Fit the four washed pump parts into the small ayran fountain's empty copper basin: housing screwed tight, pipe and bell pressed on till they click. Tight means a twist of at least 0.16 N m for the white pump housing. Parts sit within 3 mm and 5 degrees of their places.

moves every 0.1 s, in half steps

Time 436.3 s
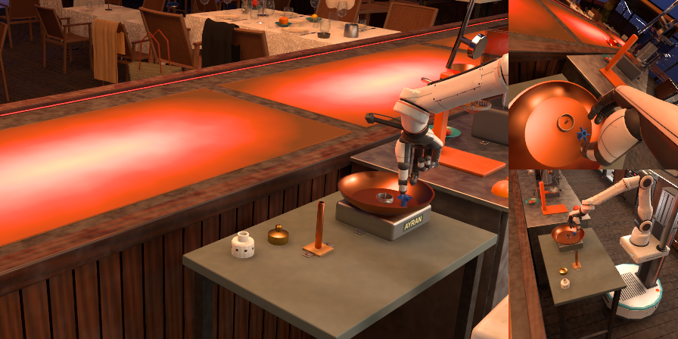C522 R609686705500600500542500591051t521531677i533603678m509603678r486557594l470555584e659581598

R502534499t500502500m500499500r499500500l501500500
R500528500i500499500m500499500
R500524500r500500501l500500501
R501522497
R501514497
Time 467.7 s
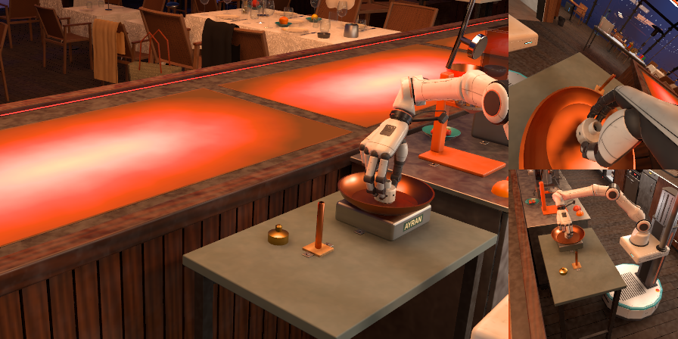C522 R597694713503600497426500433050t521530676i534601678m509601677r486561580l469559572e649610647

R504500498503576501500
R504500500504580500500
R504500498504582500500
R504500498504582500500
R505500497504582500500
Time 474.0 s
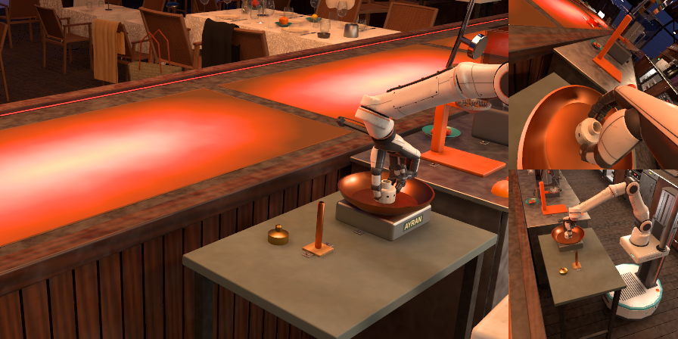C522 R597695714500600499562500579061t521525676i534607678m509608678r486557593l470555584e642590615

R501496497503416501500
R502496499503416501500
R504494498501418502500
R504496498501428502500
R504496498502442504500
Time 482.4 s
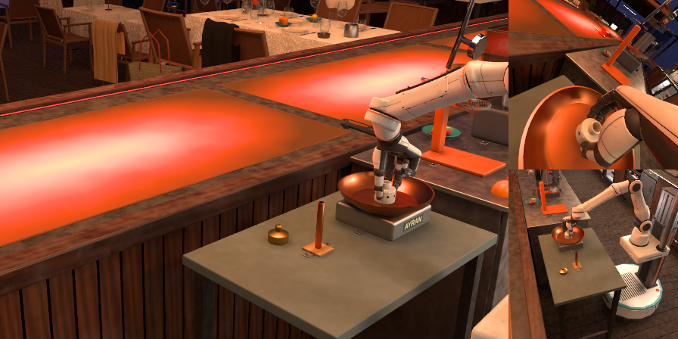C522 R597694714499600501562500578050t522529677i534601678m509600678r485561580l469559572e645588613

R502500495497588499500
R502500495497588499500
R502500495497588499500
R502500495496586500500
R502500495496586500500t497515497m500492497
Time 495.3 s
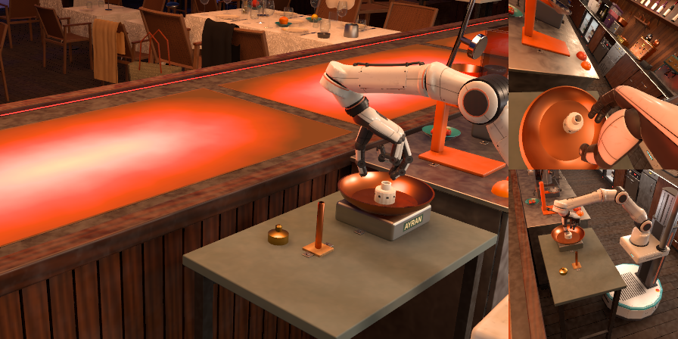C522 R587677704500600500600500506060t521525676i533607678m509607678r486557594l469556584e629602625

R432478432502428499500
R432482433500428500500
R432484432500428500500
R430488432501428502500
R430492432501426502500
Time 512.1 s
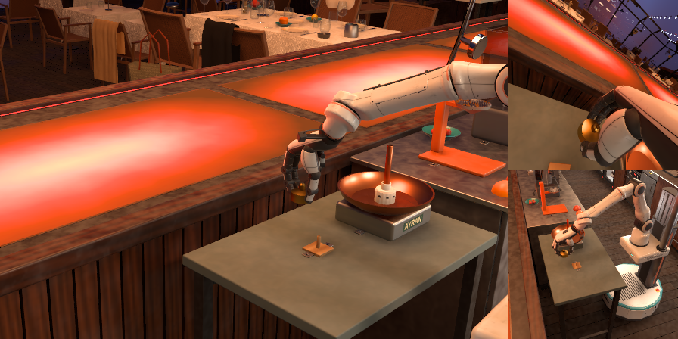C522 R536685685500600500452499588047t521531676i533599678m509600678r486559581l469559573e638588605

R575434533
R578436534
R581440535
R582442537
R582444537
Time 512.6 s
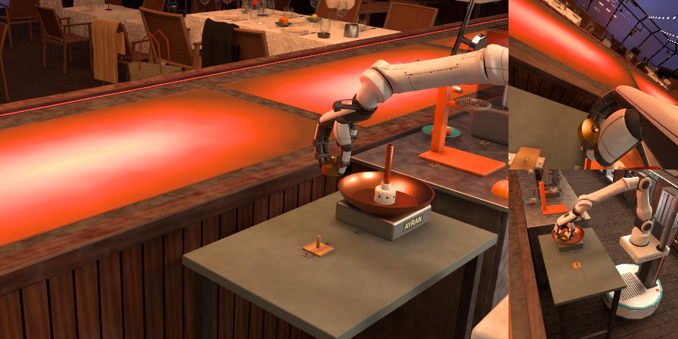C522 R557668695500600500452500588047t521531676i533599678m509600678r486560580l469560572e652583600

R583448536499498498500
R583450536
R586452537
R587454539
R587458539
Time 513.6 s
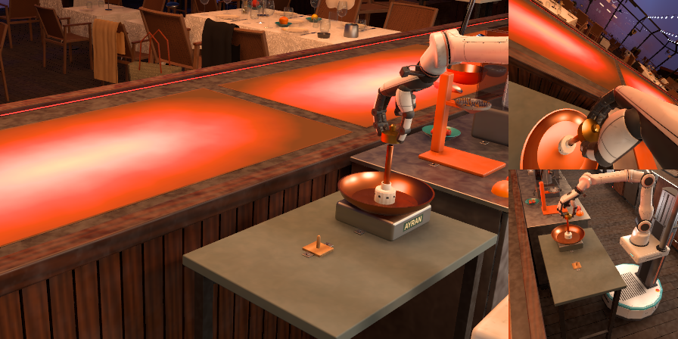C522 R597653713499600499451500587047t521531676i533599678m509600678r486560580l469560572e665580595

hold
hold
hold
hold
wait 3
R499498498
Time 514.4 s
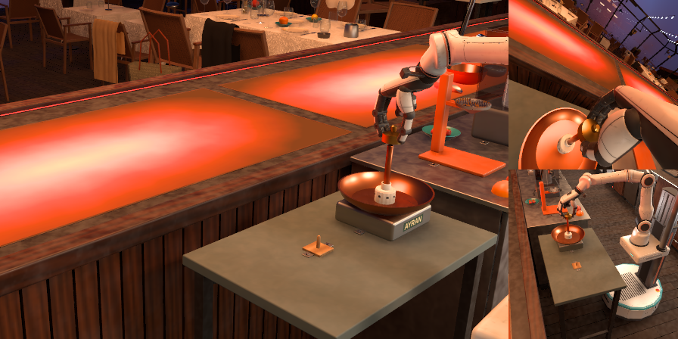C522 R598653713500600500451500587047t521531676i533599678m509600678r486560580l469560572e665580595

hold
hold
hold
R500508500502500499500i499488498m500487496r500501500
R499516503503500496500
R498520501503500496500
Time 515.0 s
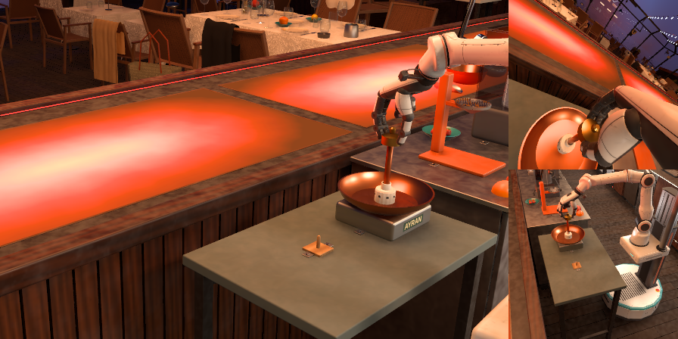C522 R597655713501600501451500587047t521531676i534599678m509600678r486561580l469560572e665580595

R500518500
R502518499
R502518499
R502520499
R502520499
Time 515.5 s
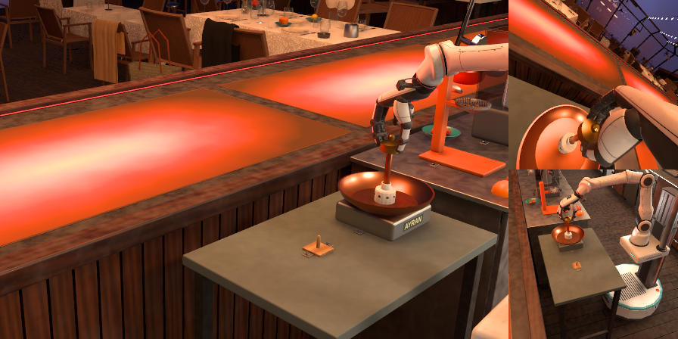C522 R597660714502600501451500587047t521531676i534599678m509600678r486561580l469560572e664580596

R501520497
R501522497
R501524497
hold
hold
R502514499
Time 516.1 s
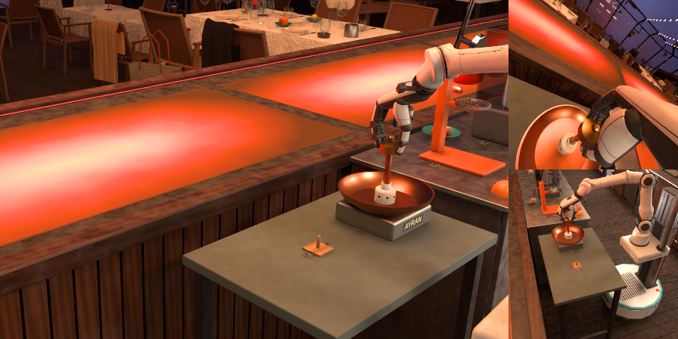C522 R597661714501600502451499587047t521531676i534599678m509600677r486561580l469560572e664580596

R502506499
R501498497
R501492497500500500500
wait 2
R502496499t501513498i499494499m500494499
R502498499t499500500i500499500m500499500
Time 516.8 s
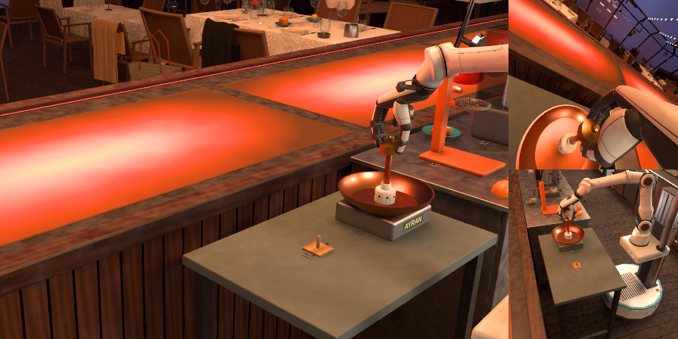C522 R597661714502600502451499587049t521530677i534599678m509600678r486561580l469560572e665580596

Rt500499500i500501500m500501500
R501494497t500499500i500502500m500502500
R501470497t500499500i500502500
R503444496t500498500i500502500m500502500
R505422493t500492500i500509500m500508500r500499502l501498504
R510416484t500487500i500514500m500513500r500497509l500498504
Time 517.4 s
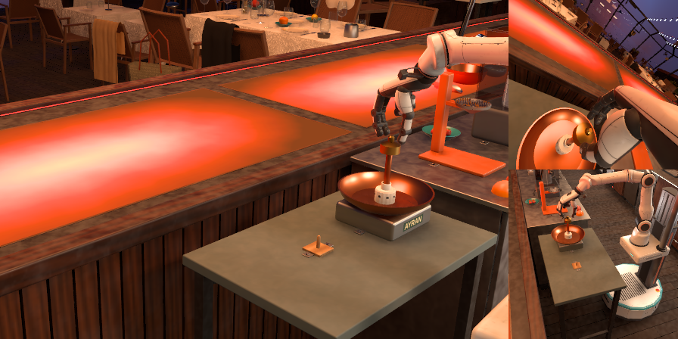C522 R597651713502600502451499587058t521526677i534605679m509605678r486560580l469559573e665580594

R522422464498500501500t500487500i499515500m500514500r500499507l501497508
R535440444r500499504l500499505
R541458430498500501500r500500503l501500504
R542476425496500502500l501500502
R538488434r500500503l501500502
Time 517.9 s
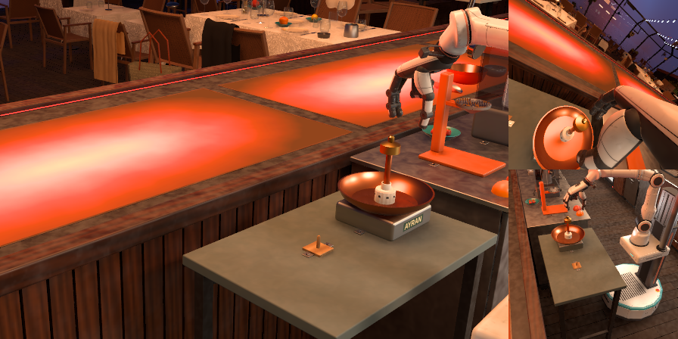C522 R606636698500600502451499587085t521513677i533619679m509619678r486558589l469557581e673579579

R529496452r500500503l500500502
R516500474r500500503l500500502
R506502490r500499502
R502502499r500499502l501499501
Rl501499501
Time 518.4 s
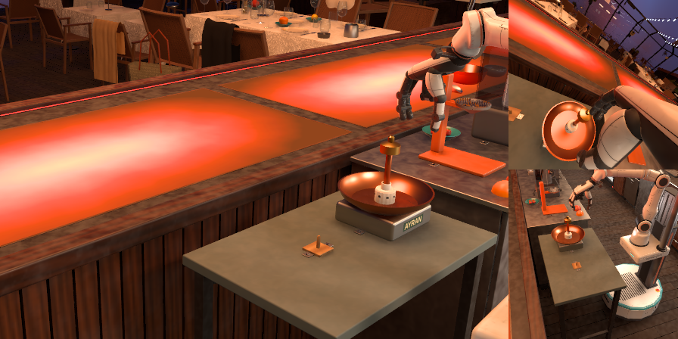C522 R609636692500600501451499587085t521513677i533619679m509619678r486557593l469556584e676580573

hold
hold
hold
hold
hold
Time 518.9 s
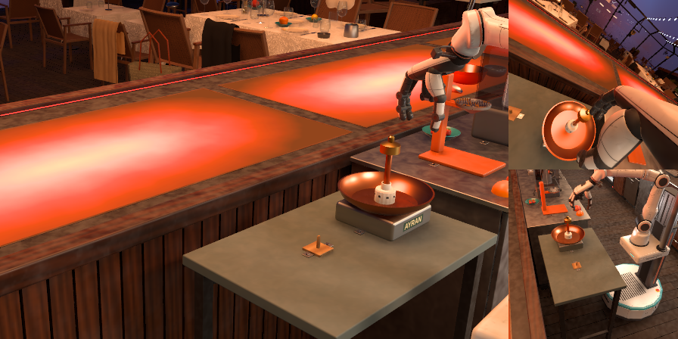C522 R609636692500600500451500587085t521513677i533619679m509619678r486557594l470555585e676580573

hold
hold
hold
hold
hold
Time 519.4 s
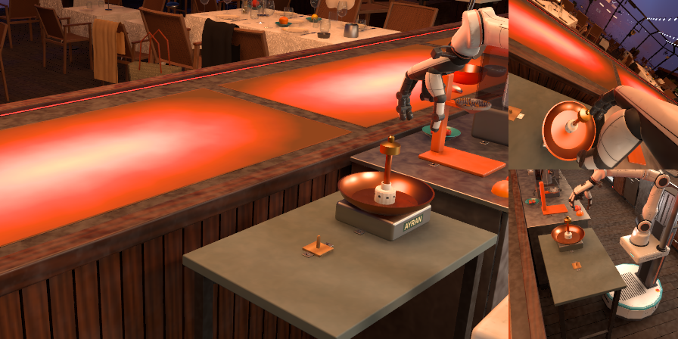C522 R609636692500600500451500587085t521513677i533619679m509619678r486557594l470555585e676580573

done
